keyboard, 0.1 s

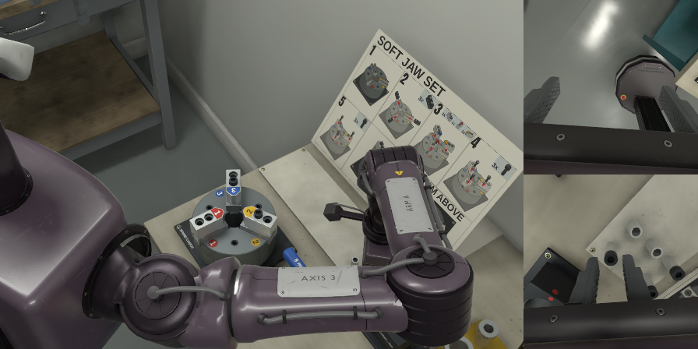R 214 1038 624, 0 100 0, 17 0 99, 26. L -378 759 1021, 0 100 0, 86 0 -51, 110. Base. Camera 1973, 1 78 63, 100 -1 0

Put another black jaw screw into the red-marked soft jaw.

R> f4
